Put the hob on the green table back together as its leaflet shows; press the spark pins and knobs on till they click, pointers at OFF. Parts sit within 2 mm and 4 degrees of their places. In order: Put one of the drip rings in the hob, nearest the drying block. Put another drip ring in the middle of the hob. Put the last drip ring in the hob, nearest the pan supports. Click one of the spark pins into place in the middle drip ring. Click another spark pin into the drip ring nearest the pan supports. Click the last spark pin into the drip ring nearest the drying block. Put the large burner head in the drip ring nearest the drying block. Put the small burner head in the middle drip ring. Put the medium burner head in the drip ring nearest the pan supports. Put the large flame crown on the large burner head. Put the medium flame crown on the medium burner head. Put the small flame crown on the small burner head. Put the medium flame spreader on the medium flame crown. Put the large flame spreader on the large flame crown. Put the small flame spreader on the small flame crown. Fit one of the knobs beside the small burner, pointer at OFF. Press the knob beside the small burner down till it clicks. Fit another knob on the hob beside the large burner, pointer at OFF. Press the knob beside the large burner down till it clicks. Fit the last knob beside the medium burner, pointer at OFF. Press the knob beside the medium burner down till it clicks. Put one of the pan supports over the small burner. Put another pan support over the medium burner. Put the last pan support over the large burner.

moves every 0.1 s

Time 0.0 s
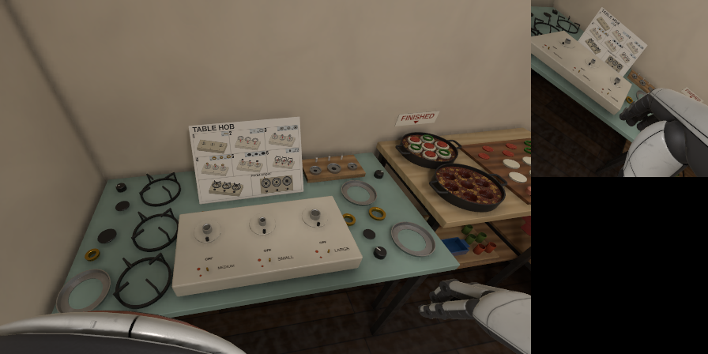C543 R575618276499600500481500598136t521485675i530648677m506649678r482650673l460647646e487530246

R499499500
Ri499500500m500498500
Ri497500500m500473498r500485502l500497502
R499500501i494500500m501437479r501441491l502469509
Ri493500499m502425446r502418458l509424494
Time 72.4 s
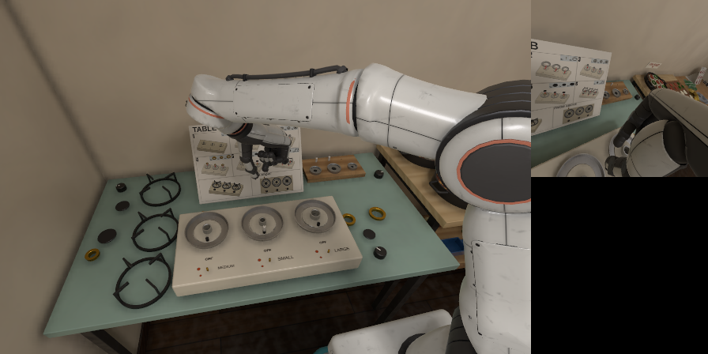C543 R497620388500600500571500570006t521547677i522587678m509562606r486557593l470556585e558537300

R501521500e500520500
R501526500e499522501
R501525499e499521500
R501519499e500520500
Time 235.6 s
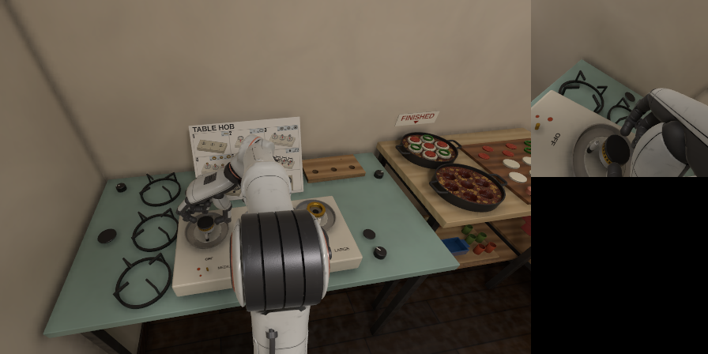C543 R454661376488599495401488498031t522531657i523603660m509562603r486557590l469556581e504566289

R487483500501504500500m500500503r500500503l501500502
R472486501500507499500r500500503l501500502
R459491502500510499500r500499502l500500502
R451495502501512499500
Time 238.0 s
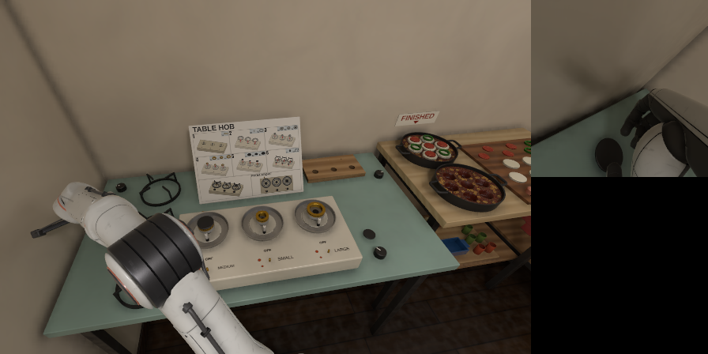C543 R363682383499600501444498583031t522531657i523603660m509562605r486557594l469556584e463581298

hold
hold
hold
R502498500
hold
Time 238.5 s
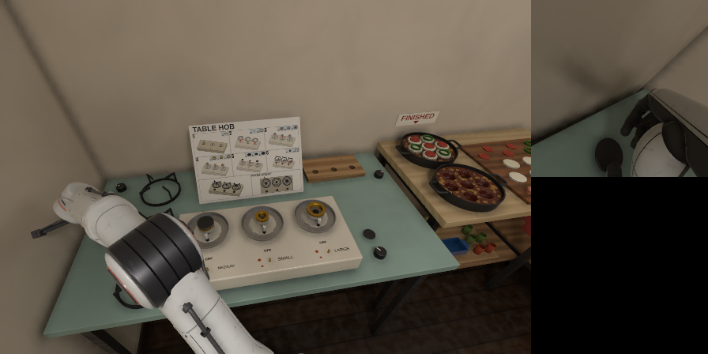C543 R363682383499600502444498583031t522531657i523603660m509562605r486557594l469556584e463581298

hold
hold
R501505499
R501512499
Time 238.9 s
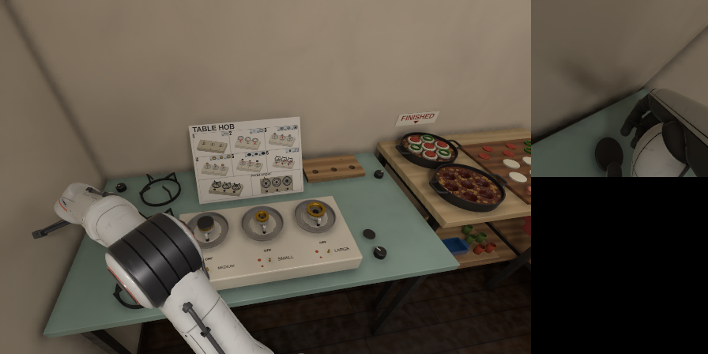C543 R363684383499600501444498583031t522531657i523603660m509562605r486557594l469556584e463581298

R501516499
R501514499
R501511500
R501509500
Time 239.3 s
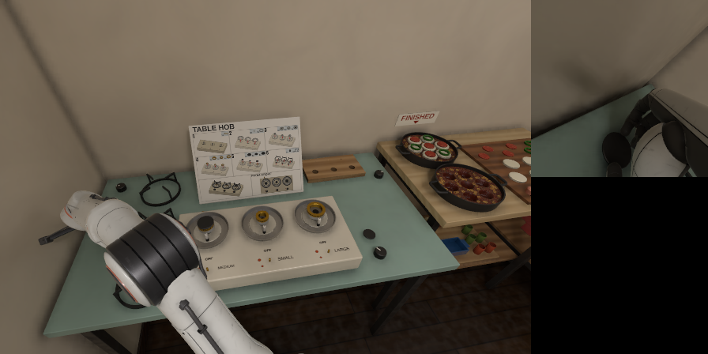C543 R363690383499600501444498583031t522530657i523603659m509562605r486557594l469556584e461583300

hold
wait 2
Rt501503499i500497499m500500499r500500499
Rt501505499i501495499m500500496r500501496l501500498
Rm500499495r500500496l501501496
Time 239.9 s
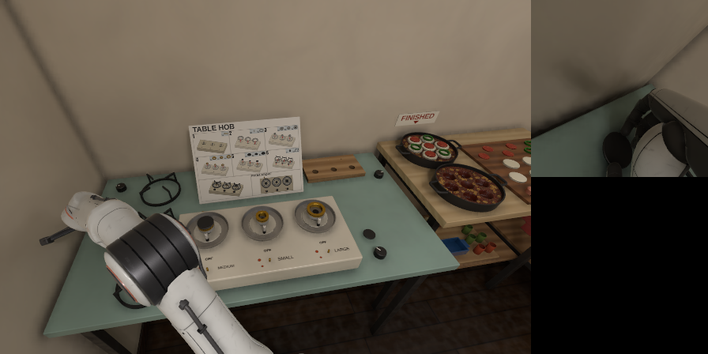C543 R363690383499600502444498583031t523530657i523603659m509562603r486557591l470556583e461583300

Rm500500495r500500496
Rm500500496r500501496l500500497
hold
R501500499m500500498r499501497l500500498
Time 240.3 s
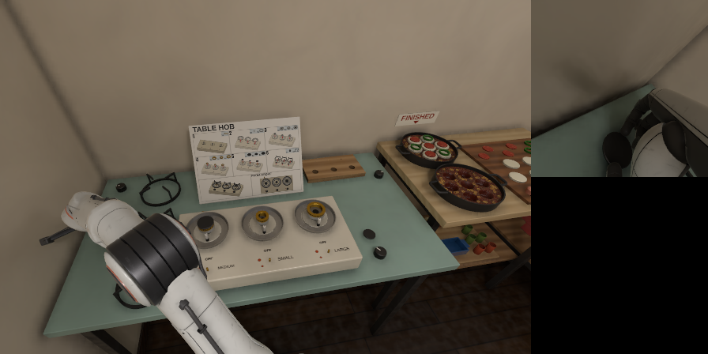C543 R363690383499600502444498583030t523530657i523603659m509562598r486558587l470556579e461583300

hold
R501499499
hold
hold
hold
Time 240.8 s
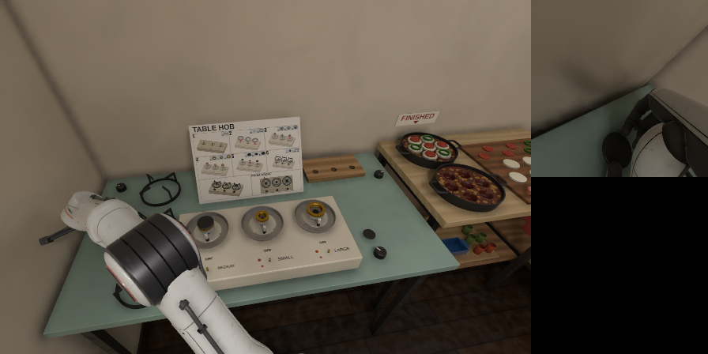C543 R363690383499600502444498583029t523531657i523602659m509562597r486558586l469557578e461583300

R502493499
R502485499
R501474499500501500500
R502467500500502500500t500503499i500498499m500501498r500501498l501501498
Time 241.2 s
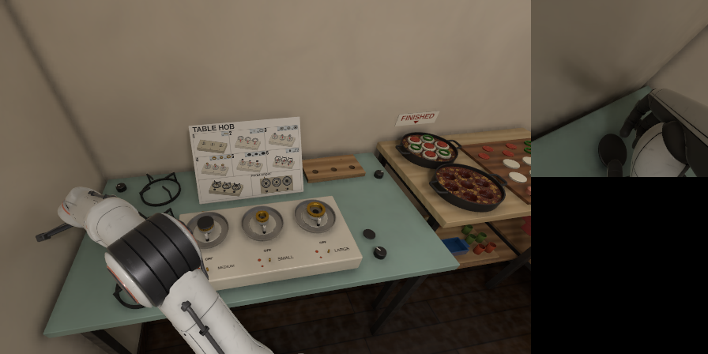C543 R364685383499600502444498583025t523534656i524599658m509562597r486558586l469557578e463582298

R509460503500505500500i500498499m500501497
R513465505499506500500t501501498i500500498m500499509r500499509l501498507
R509480503500504500500i501495499
R503496500t501504499i501494499
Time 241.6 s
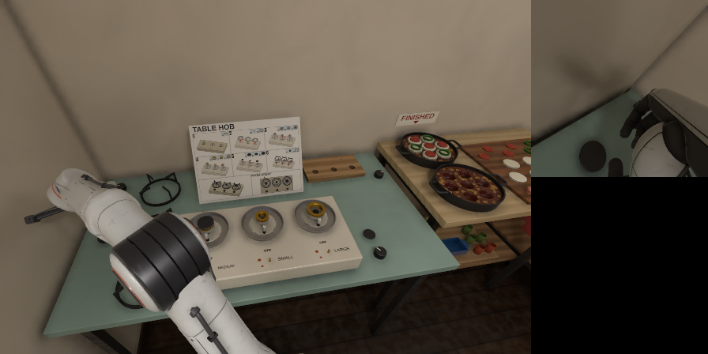C543 R367671385499600501450498586021t524536654i524596657m509561603r486557592l470555583e467578296

Rm500501502
Rt500504500i500495500
Ri500495500
Rt500502500i500495500
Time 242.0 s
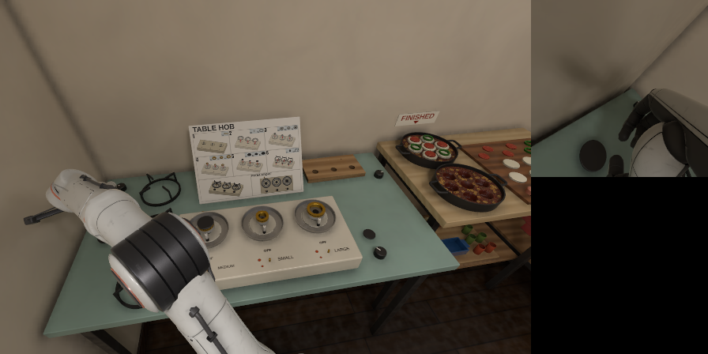C543 R367672385499600502450498587013t524541654i525589657m509562605r486557594l470555584e466578296

Rt500503500i501495500
Rt500504500i501495500
Rt500504500i501495500
Rt500500501i499505500
